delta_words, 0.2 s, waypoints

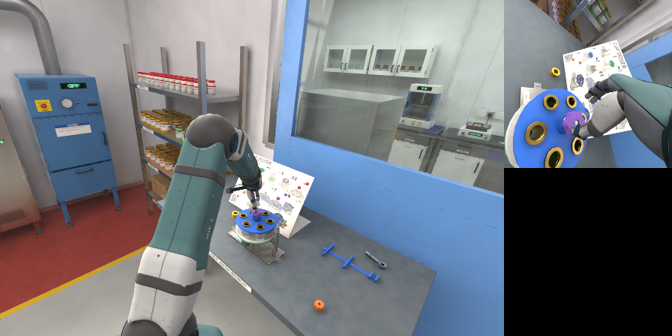R 39 538 857, 22 98 5, 1 -5 100, 62, tips 15 8 124, 21 86 125, 4 85 125. Base. Camera 729, 2 40 92, 100 -5 0

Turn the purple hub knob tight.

R right 5 down 3 near 16 tipnear 3 ccw 6 tipright 5 open 1t500500500i500500500m500500500
